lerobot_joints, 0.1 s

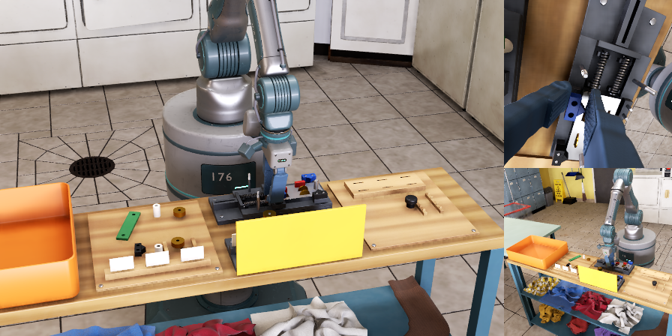R joints -10 26 115 0 47 -89, 474 74 856, -13 -2 -99, -98 -14 13, 22. Torso joints 93. Base. Camera 1927 -116 1725, -87 9 -48, 10 99 0
{"j1.pos": -9.6, "j2.pos": 25.6, "j3.pos": 114.8, "j4.pos": -0.1, "j5.pos": 47.1, "j6.pos": -88.7, "grip.pos": 25, "t1.pos": 92.7, "forward.pos": 0.0, "left.pos": 0.0, "turn_left.pos": 0.0}

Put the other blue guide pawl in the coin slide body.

{"j1.pos": -9.5, "j2.pos": 26.0, "j3.pos": 115.0, "j4.pos": -0.1, "j5.pos": 46.5, "j6.pos": -88.7, "grip.pos": 18, "t1.pos": 92.6, "forward.pos": -0.1, "left.pos": 0.2, "turn_left.pos": 0.0}
